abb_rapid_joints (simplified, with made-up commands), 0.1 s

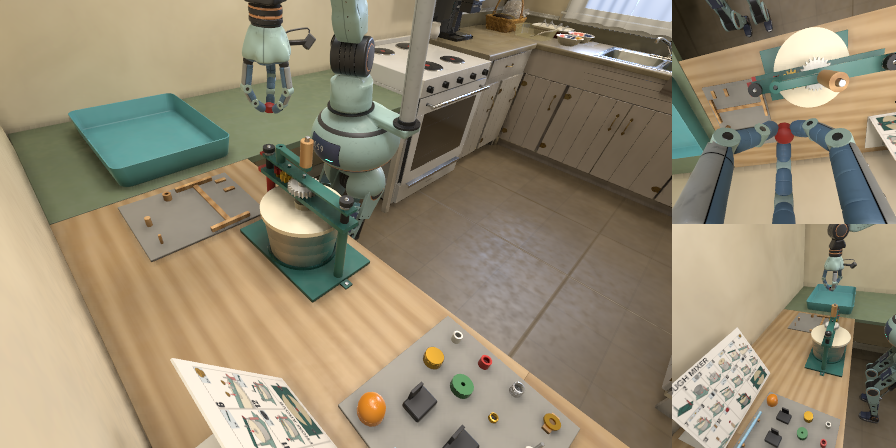R joints -28 16 87 -5 73 -20, 442 215 382, -1 -4 -100, 66 75 -4, 16, tips 0 -16 146, 14 8 146, -14 8 146. Torso joints 306. Base. Camera 828 817 661, -55 -53 -64, -74 67 7
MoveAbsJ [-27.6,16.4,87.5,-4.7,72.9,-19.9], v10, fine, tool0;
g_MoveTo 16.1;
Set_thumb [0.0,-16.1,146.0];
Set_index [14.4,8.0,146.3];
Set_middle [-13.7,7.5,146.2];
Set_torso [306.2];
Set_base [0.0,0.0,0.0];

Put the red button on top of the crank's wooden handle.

MoveAbsJ [-34.0,17.5,81.7,-4.7,78.1,-20.4], v400, fine, tool0;
g_MoveTo 1.5;
Set_thumb [0.0,-4.2,140.1];
Set_index [-1.6,-1.0,137.4];
Set_middle [2.0,-0.6,137.4];
Set_base [0.2,-0.1,0.0];
